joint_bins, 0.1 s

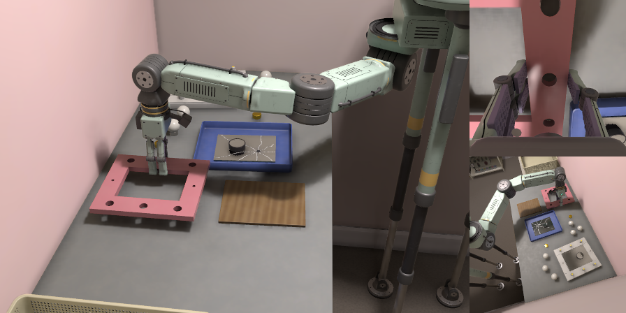R joints -61 98 89 71 -98 -94 -11, 788 264 55, 0 0 -100, 0 -100 0, 50. Torso joints 581. Base. Camera 433 1373 860, 12 -81 -57, -99 -14 -2

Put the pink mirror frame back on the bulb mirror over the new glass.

130 131 126 135 125 126 117 85 129 128 128 128
